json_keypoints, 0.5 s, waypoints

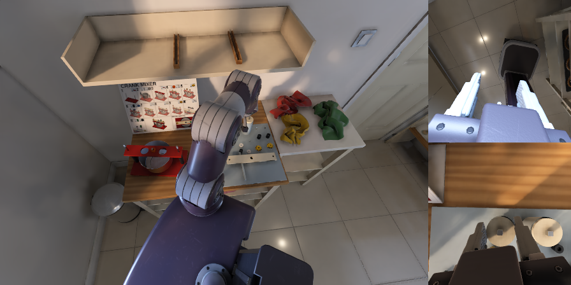R 108 -687 149, 31 -35 -88, -75 -66 -1, 46. L 260 248 293, 0 0 -100, 0 -100 0, 60. Base. Head -67 58. Camera -33 -66 896, 21 -48 -85, -92 -40 0
{"right": {"points": [70.7, -645.5, 255.3, 132.9, -665.8, 149.4, 83.5, -709.0, 149.1]}, "left": {"points": [259.8, 247.9, 413.1, 259.6, 208.0, 293.1, 259.6, 288.0, 293.2]}, "base": [0.0, 0.0, 0.000], "head": [-1.161, 1.013]}

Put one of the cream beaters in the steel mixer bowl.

{"right": {"points": [75.1, -640.9, 357.2, 133.1, -664.4, 251.1, 91.3, -701.1, 250.9]}, "left": {"points": [259.9, 249.1, 413.0, 259.7, 209.0, 293.0, 259.7, 289.0, 293.0]}, "base": [0.2, 0.0, 0.000], "head": [-1.159, 1.012]}
